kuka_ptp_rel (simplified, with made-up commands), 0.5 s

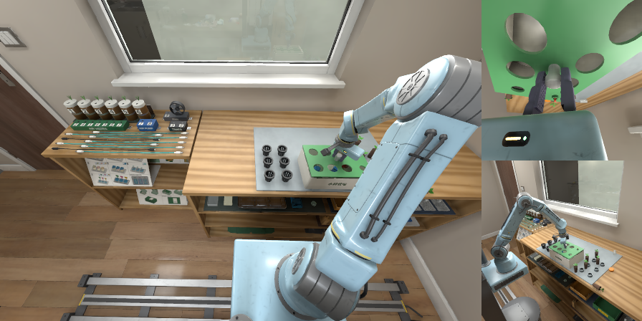R joints 33 32 12 109 -28 39 30, 516 -214 135, 9 -10 -99, 75 66 0, 23. Torso joints 496. Base. Camera 16 187 698, 63 2 -78, 3 -100 0

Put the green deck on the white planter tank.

PTP_REL {A1 -0.31, A2 1.00, A3 -0.43, A4 0.29, A5 0.05, A6 -1.58, A7 0.85}
GRIP(14.6)
